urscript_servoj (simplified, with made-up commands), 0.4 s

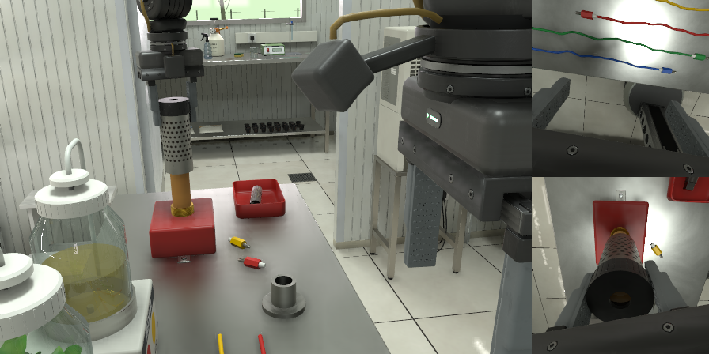R joints 113 11 -136 56 -67 41 -154, 671 -256 1130, -1 0 -100, -95 -32 1, 55. L joints -35 130 33 119 -66 23 147, 435 414 1160, 0 0 -100, 0 -100 0, 110. Torso joints 835. Base. Camera 559 657 1323, -6 -94 -33, -100 7 -2
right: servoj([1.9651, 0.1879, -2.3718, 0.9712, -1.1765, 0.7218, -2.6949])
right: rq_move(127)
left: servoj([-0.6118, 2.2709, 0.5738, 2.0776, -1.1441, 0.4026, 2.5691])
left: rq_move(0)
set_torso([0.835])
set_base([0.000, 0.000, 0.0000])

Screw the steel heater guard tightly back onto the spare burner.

right: servoj([1.9137, 0.2006, -2.4015, 1.0213, -1.0671, 0.6700, -2.8378])
right: rq_move(147)
set_base([0.000, 0.000, 0.0001])
